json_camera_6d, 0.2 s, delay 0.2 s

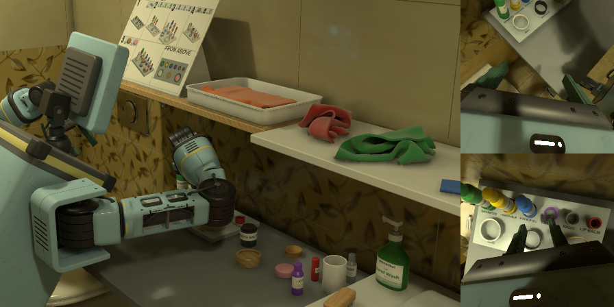R -88 104 2022, 24 68 70, 89 14 -44, 44. L -458 -19 2051, 59 80 8, -27 30 -91, 110. Base. Camera 832, 0 -95 -31
{"right": {"position": [-0.088, 0.104, 2.022], "rotation": [0.393, -0.724, 0.567, 0.889, 0.141, -0.436], "gripper": 0.044}, "left": {"position": [-0.458, -0.019, 2.051], "rotation": [0.758, -0.518, -0.396, -0.275, 0.296, -0.915], "gripper": 0.110}, "base": [0.000, 0.000, 0.000]}

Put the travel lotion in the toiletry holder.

{"right": {"position": [-0.059, 0.124, 1.938], "rotation": [0.457, -0.708, 0.538, 0.848, 0.165, -0.503], "gripper": 0.044}, "left": {"position": [-0.458, -0.019, 2.051], "rotation": [0.759, -0.518, -0.396, -0.275, 0.297, -0.915], "gripper": 0.110}, "base": [0.000, 0.000, 0.000]}
